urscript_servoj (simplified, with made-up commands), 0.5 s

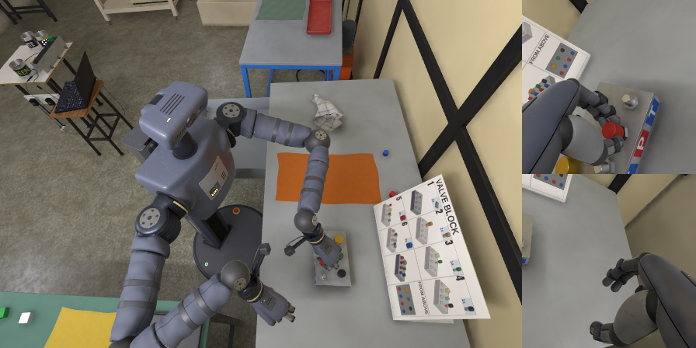R joints 96 69 -87 132 62 -84 73, 469 -260 1040, 0 0 -100, 99 -16 0, 50, tips 15 14 124, 24 79 125, 7 79 125, -10 40 66, -22 39 60. L joints 78 15 -88 96 44 -74 68, 552 -55 925, 0 0 -100, -95 31 0, 14, tips 15 -30 124, 23 -58 125, 6 -60 125, -10 -43 56, -22 -42 51. Torso joints 691. Base. Camera 536 -314 1919, -30 43 -85, 89 44 -10
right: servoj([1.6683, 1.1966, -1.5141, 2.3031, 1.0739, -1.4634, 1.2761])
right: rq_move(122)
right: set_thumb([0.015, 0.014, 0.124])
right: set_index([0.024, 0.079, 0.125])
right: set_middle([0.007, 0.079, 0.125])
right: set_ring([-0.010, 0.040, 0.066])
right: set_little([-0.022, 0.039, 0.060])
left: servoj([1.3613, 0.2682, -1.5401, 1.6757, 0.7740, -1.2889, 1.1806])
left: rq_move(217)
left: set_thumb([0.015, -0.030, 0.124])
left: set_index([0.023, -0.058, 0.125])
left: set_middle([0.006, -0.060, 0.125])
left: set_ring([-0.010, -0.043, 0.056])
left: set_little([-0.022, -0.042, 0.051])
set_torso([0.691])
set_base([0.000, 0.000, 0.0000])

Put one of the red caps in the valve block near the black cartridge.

right: rq_move(123)
right: set_thumb([0.015, 0.015, 0.124])
right: set_index([0.024, 0.080, 0.125])
right: set_little([-0.021, 0.039, 0.060])
left: servoj([1.3582, 0.2673, -1.5417, 1.6729, 0.7703, -1.2855, 1.1809])
left: rq_move(254)
left: set_thumb([0.015, -0.033, 0.123])
left: set_index([0.023, -0.057, 0.124])
left: set_middle([0.006, -0.058, 0.124])
left: set_ring([-0.011, -0.043, 0.056])
left: set_little([-0.021, -0.042, 0.051])
